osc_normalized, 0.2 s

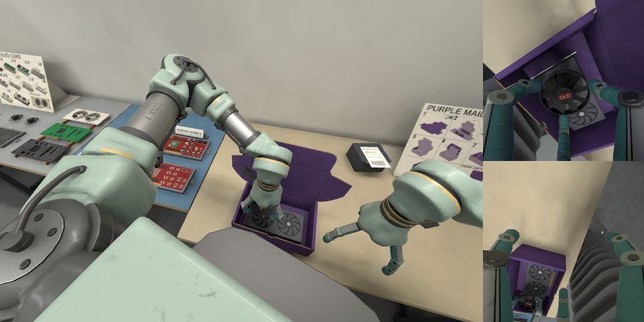R 374 -140 159, 0 0 -100, -100 0 0, 142, tips 0 -82 146, 68 40 146, -68 39 147. L 360 116 89, 0 0 -100, 98 21 0, 73, tips 0 50 146, 40 -23 146, -33 -18 146. Base. Head 31 49. Camera 93 39 640, 56 33 -76, 51 -86 0

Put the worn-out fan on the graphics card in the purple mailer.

[0.000, 0.000, 0.000, 0.000, 0.000, 0.000, -1.00, 0.000, 0.000, 0.000, 0.000, 0.000, 0.000, 0.000, 0.000, 0.000, -0.005, -0.007, -0.108, 0.000, 0.000, 0.000, 0.18, 0.000, 0.000, 0.000, 0.000, 0.000, 0.000, 0.000, 0.000, 0.000, 0.000, 0.000, 0.000, 0.000, 0.000]
